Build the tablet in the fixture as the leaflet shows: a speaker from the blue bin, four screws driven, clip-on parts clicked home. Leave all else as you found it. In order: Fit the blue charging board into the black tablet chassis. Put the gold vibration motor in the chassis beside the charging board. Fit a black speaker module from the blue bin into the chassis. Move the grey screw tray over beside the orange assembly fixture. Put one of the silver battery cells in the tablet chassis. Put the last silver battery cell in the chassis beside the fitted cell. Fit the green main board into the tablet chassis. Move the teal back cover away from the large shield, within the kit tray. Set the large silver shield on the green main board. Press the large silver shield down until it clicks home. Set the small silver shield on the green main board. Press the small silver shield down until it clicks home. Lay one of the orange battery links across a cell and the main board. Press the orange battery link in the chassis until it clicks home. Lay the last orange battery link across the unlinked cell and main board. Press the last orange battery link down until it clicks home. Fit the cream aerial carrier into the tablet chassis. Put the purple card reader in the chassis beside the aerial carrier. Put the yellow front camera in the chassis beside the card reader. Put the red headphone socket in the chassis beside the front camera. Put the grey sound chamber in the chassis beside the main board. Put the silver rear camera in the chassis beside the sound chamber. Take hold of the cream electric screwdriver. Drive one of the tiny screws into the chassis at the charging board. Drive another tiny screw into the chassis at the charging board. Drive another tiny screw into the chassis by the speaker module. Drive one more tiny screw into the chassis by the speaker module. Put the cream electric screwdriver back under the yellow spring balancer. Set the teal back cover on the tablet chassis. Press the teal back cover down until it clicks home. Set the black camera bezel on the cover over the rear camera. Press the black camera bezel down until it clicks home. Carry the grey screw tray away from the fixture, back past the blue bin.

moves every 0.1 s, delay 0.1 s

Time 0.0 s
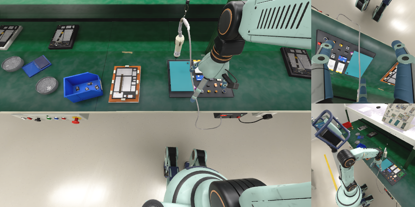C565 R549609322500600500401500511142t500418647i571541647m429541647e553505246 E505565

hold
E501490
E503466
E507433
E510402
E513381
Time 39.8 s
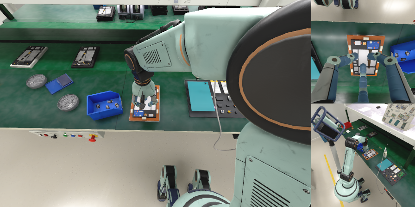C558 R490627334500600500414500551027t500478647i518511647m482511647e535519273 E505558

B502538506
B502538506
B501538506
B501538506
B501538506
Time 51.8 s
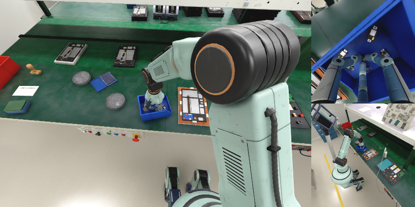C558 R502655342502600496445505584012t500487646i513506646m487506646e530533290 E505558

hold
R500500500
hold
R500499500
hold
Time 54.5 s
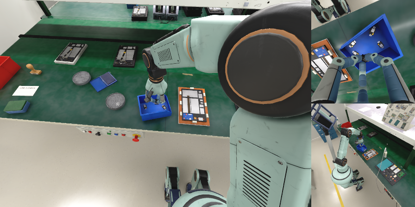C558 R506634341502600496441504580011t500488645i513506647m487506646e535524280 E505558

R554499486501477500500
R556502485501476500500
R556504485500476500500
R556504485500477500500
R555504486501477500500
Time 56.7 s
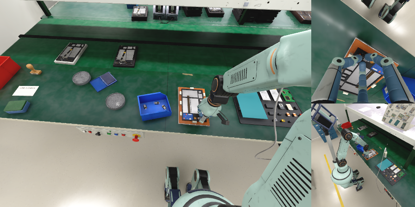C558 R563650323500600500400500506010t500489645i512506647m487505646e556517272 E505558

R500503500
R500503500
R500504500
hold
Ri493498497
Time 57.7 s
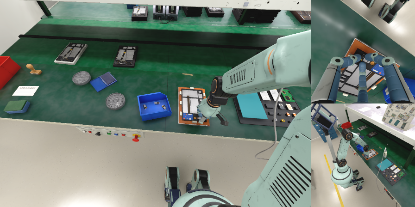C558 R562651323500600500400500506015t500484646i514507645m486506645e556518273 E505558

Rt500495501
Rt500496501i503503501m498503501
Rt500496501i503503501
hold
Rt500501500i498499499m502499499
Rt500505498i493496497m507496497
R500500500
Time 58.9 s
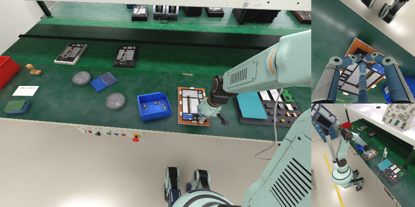C558 R562650323500600500400500506015t500484645i514507645m487506645e556517272 E505558

R500493500m498501501
Ri500500499
Ri499499499
hold
hold
R499501501496513499500t500499500i501500500
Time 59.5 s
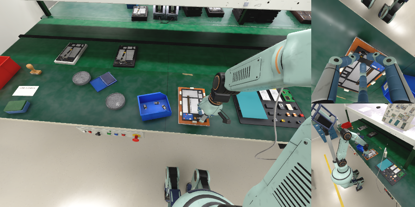C558 R562647323500600500400500506022t500481647i516509646m483510647e556516270 E505558

R497503501493527497500
R497504501491532497500
R498504501491531499500
R499506501494523500500
R499507501496514500500
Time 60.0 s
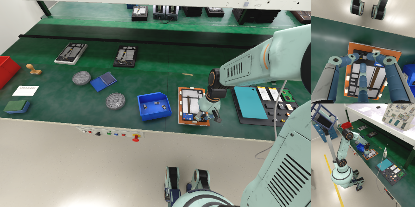C558 R561648323500599488412506547023t500480647i517509646m483510647e556519276 E505558

R499506500498506500500
R500504500
R500502500
R500501499
hold
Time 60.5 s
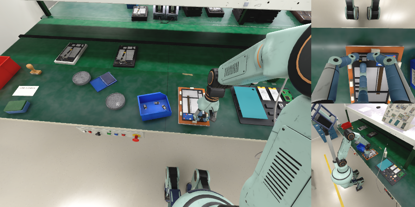C558 R561650323499599485419508558022t500480647i517509646m484509647e556521279 E505558

R500501498
R500501498m499501500
R500501498
R500501498
R500500497
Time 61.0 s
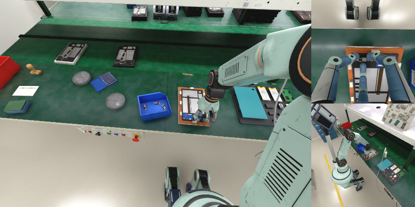C558 R561651323499599485419508558023t500480647i517509646m484509646e556521278 E505558

hold
R500501499
R500501499
R500500499
R500499500
R500496501501500500500
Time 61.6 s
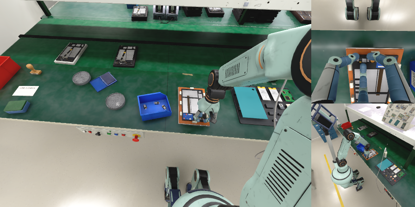C558 R561650322499599485419508558023t500480647i517509646m483510647e556520278 E505558

R501493502506500500500m500499500
R501490502512500499500m501499500
R501491501511500499500
R501494501507500499500
R501497502
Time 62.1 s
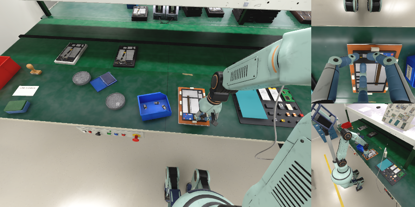C558 R562647323500600498419501558023t500480647i517509646m483509647e556516271 E505558

R500499501501500500500
hold
hold
hold
R499502500501513497500
R497503500502526494500
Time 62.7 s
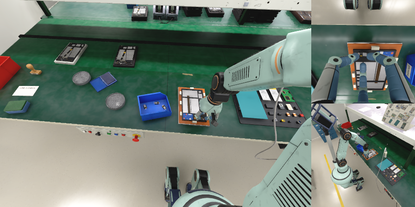C558 R562646323500600500419500558023t500480647i517509646m484509647e556516269 E505558

R496504501502530493500
R496505501501529492500
R497506500500521494500
R498507500500513497500
R500506500500506499500
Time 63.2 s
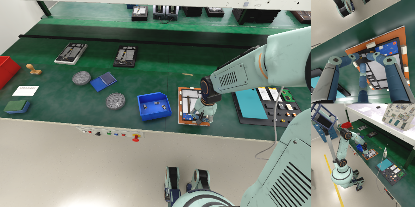C558 R560649323513599499455507589023t500480647i517509646m484509647e553517272 E505558

R501504500
R501502500
R501501500
R501500500
R501500500
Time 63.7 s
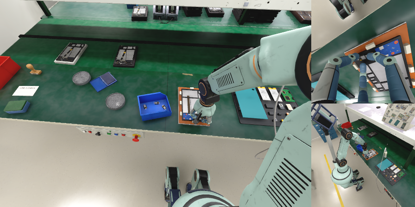C558 R561651323514599498460507591023t500480647i517509646m484509647e553518274 E505558

R502500500
hold
R501500500
R501500500
hold
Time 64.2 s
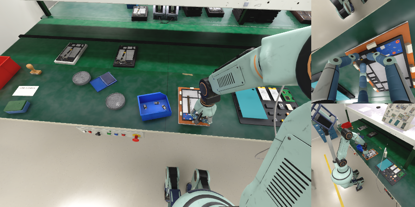C558 R561651323514599498460507591023t500480647i517509646m484509647e553518274 E505558

hold
R499499500
R498499500
R499497500
R500496500500500501500
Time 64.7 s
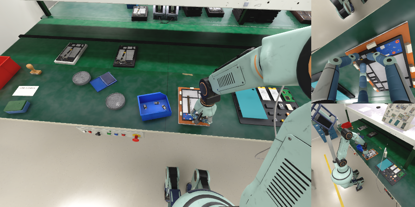C558 R561650323514599499460507591023t500480647i517509646m484509647e553518274 E505558

R502494499500500506500
R503492499501500510500
R503492500501500509500
R502494501501500506500
hold
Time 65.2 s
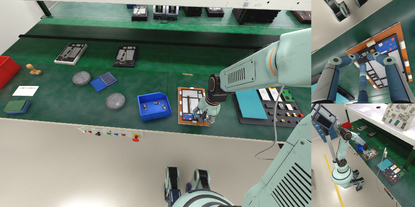C558 R562647323503600500459501591023t500480647i517509646m484509647e555516270 E505558

hold
hold
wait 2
R500488493t500488500i510506500m489506500
R499478486t500476500i521512500m479512500
R498486477t500467500i529517500m471517500
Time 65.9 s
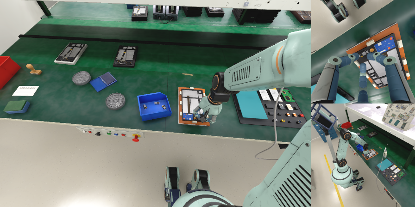C558 R562644322501600500459500591027t500478647i519510646m482510647e556514267 E505558

R498502473t500464500i533519500m467519500
R499506482499500501500t500469500i530518500m470518500
Rt500480499m480512499
Rt500490499
Ri503502499
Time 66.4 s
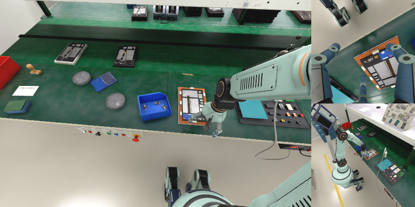C558 R561642313500600500459500591127t500429647i562536647m438536648e555511260 E505558

hold
hold
B500501500
B500507500
B501515500
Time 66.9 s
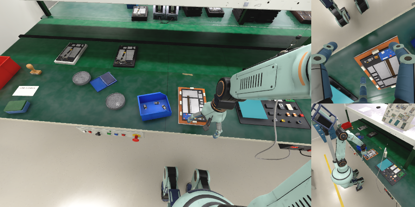C558 R561642313500600500459500591134t500425647i565537647m435537647e555511260 E505558

B502523500
R498500500 B502528500
B502530500
B502529500
B502526500
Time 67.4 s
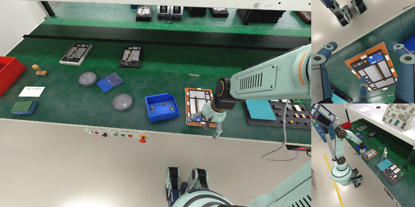C558 R561642313500600500459500591134t500425647i565537647m435537647e555511260 E505558

B501521500
B501513500
hold
hold
hold
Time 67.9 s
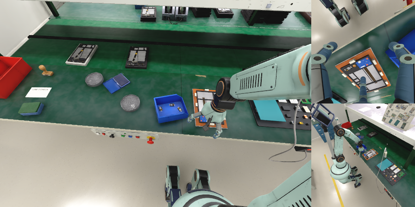C558 R561642313500600500459500591134t500425647i565537647m435537647e556511260 E505558

hold
hold
hold
R500498500i501500500m499500500
R495488499500499500500t500499500m499501500
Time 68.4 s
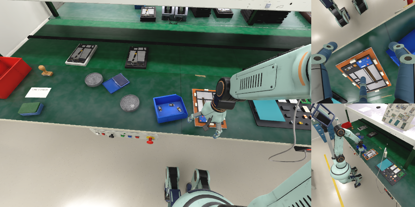C558 R561642313500600500459500591134t500425647i565537647m435537647e555511260 E505558

R489476497500498500500
R476468494500496500500
R463465491500494500500
R457463490500493500500
R454463489500493501500
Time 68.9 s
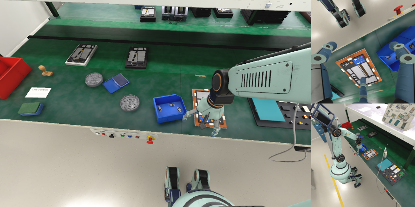C558 R551629311500600500454500589136t500424647i566538646m434538647e553507247 E505558

R452467492499493501500
R449472497499493501500
R447484506499493501500
R445495516499493501500
R447508525499493501500
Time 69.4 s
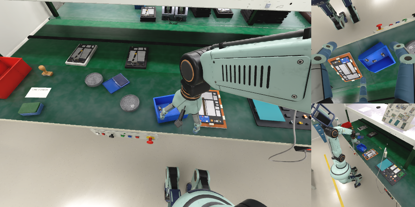C558 R525613309501600501443500582136t500424647i566538646m434538647e554506241 E505558

R452518529500493501500
R453523532500492501500
R455523532500493501500
R455523533501493501500
R455523533501493501500
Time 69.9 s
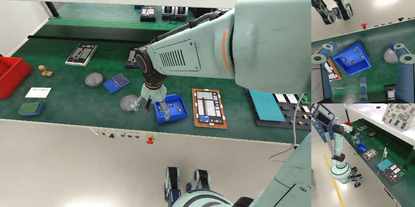C558 R499621325501600499432501574136t500424647i566538646m434538647e540514264 E505558

R455524533500493501500
R455525532500493501500
R455524532501493501500
R457524531501493501500
R467523524501494501500
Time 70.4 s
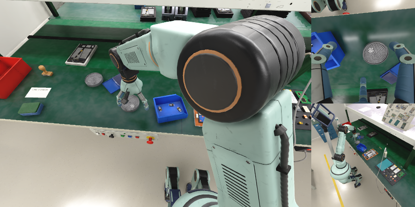C558 R475633343501600499423501564136t500424647i566538646m434538647e522531283 E505558

R479522516501496501500
R490518508
R496514503
R499507501
hold
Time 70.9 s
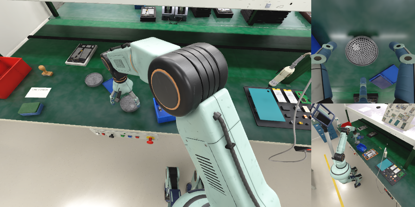C558 R465643351501600499419501559136t500424647i566538646m434538647e513542290 E505558

hold
hold
hold
R502511502t500506500i495498500m504497500
R504521503
R504524503i496498500m504498500
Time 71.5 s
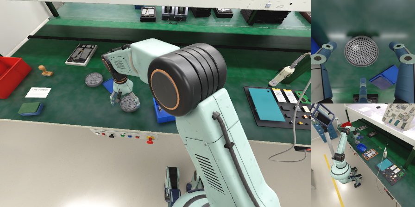C558 R465646351500600500419500559134t500425647i565537647m435538647e513543291 E505558

R502521502t500501501i497498501m503498501
R501516501t500506502i491495502m509495502
R500510501t500499500i497498500m502499500
R500505500t500505501i492495501m508495501
R500502500t500498499i505503499m496502499
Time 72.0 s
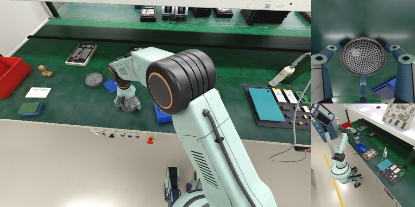C558 R466655352500600500419500559116t500432648i556532648m444533648e512548294 E505558

hold
Rt500503499i503502499m500500499
Rt500506499i502501499m501499499
Rt500506499m502499499
Rt500504500m503498500
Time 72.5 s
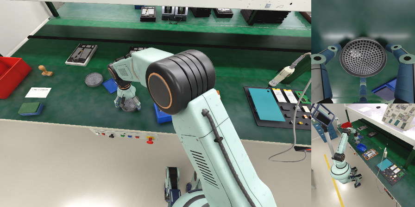C558 R466656352500600500419500559116t500435647i559534647m444532647e512548294 E505558

Rm504498500
Rm504498500
Rt500497500m504498500
Rt500498500i499499500m501500500
Rt500504500i491495501m507496500
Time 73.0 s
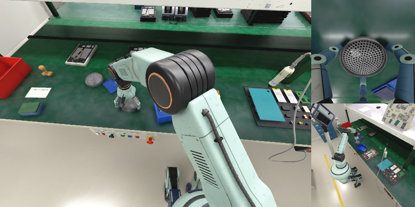C558 R466656352500600500419500559112t500437647i560535646m448530647e512548294 E505558

Rt500511501i484491502m514492500
Rt500514500i481489501m518489499
Ri484491501
hold
hold
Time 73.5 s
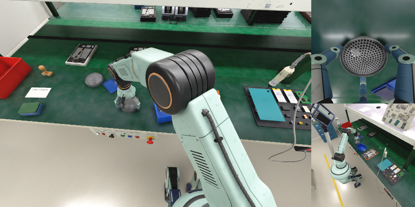C558 R466656352500600500419500559104t500440647i554531647m450529647e512548294 E505558

hold
hold
R500499500
R500498500
R500496500
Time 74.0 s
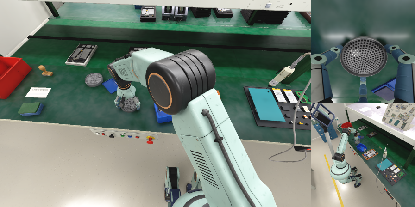C558 R466656352500600500419500559104t500440647i554531647m450529647e512548294 E505558

R500493500
R500487500
R500479500
R500462500
R500448500
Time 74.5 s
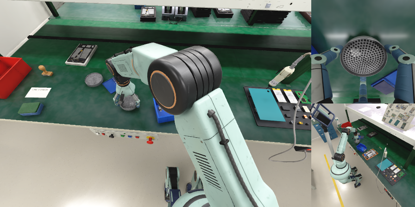C558 R466648352500600500419500559104t500440647i554531647m450529647e513545292 E505558

R500454499
R501471500500500500500
R500486501
hold
hold
